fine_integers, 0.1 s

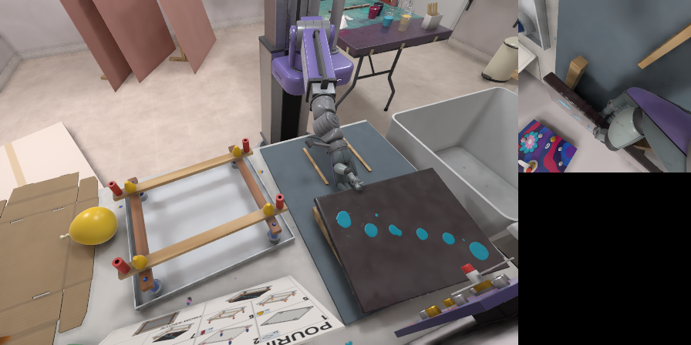R 750 -196 86, 96 0 27, 27 -1 -96, 13, tips 18 37 123, 24 65 123, 4 63 121, -14 63 121, -28 74 108. Base. Camera 1040 -566 639, -62 19 -76, 33 94 -3
75049,-19630,8636,-10118,10045,-13291,1259,1837,3684,12253,2388,6540,12308,433,6345,12075,-1351,6311,12054,-2792,7440,10754,0,0,0

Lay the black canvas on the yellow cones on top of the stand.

75076,-19730,10221,-9135,9202,-13787,0,2241,6955,10399,2231,5459,12061,473,5322,11703,-1311,5781,11876,-2705,7392,10720,3,5,0
